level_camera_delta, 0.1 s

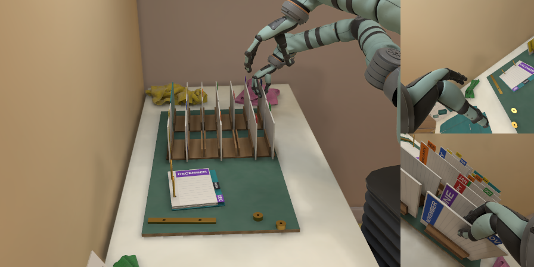R 211 675 1710, 0 98 -19, -100 0 -2, 3, tips 13 30 105, 21 45 106, 5 46 105. L 148 356 1088, 0 100 0, 97 0 23, 81, tips 13 10 103, 18 -89 104, 3 -90 105. Base. Camera 800, -1 44 90, 100 3 0

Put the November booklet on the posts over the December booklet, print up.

R500500500500500500497t501508497i499495498m500495499 L500500500
